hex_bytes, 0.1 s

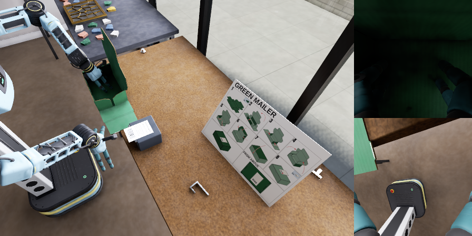R -339 850 484, 0 95 30, 31 29 -90, 112, tips 19 -95 113, 19 94 113, -19 95 113, -19 -95 113. L -413 825 889, 31 94 17, 49 0 -87, 83, tips 19 50 131, 19 -50 131, -19 -50 131, -19 50 131. Base. Camera 1629, 0 79 61, 100 1 0

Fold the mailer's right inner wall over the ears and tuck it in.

7D082B8758BB8188740008008008008008008008008008008008008008008008008008008003FE800800800800800800800800800800800800800800800
